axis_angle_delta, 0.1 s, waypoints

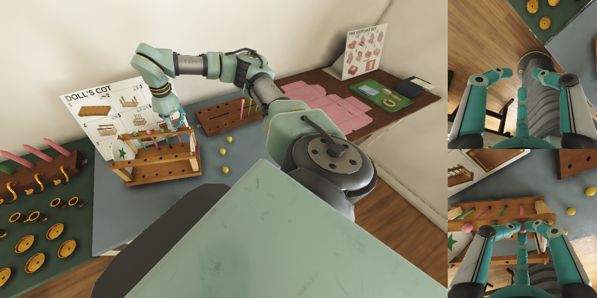R 510 -218 180, 0 -1 -100, -94 -34 1, 8, tips 0 -12 145, 10 6 145, -10 6 145. L 339 368 321, 0 0 -100, 81 -58 0, 38, tips 0 27 146, 24 -14 147, -23 -14 147. Base. Head -46 54. Camera 76 -51 611, 40 -42 -81, -72 -70 0

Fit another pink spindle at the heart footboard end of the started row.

right position: 0.0 0.0 -1.1; rotation: 0.91 -0.40 -0.08 0.6; gripper: 1.4; thumb: 0.0 1.9 -1.2; index: -2.7 -1.5 -2.0; middle: 2.6 -1.5 -2.0
left position: 0.0 -0.1 0.1; gripper: 3.9; thumb: 0.0 0.0 0.0; index: 0.0 0.0 0.0; middle: 0.0 0.0 0.0
base: 0.0 0.0 0.0
head: 0.9 0.0
